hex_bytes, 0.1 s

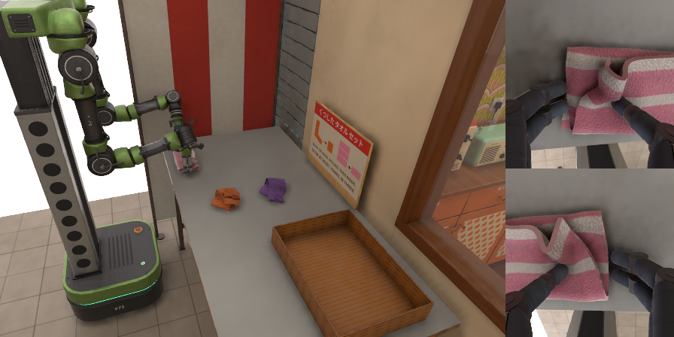R -283 913 1387, -4 99 13, 30 14 -94, 48, tips 0 -33 146, 12 32 146, -12 32 146. L -348 912 1591, 5 99 -13, 30 -13 -95, 48, tips 0 33 145, 12 -34 147, -12 -31 146. Base. Camera 1713, 2 55 83, 100 -4 0

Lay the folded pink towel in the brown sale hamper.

800800800800800800B0E8008008008007EE8018008008007FB811803800800800AFC80080080080081F805800800800800800800
